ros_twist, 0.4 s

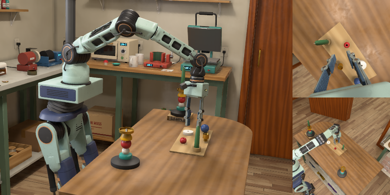R 635 -4 110, 1 -10 -99, -95 30 -4, 45. Base. Camera 978 -1677 624, -32 92 -24, 94 33 4

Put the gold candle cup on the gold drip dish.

twist: {linear: {x: 0.097, y: 0.129, z: -0.034}, angular: {x: 0.21, y: 0.04, z: -0.49}}
gripper: {position: 0.045}
cmd_vel: {linear: {x: 0.000, y: 0.000}, angular: {z: 0.000}}
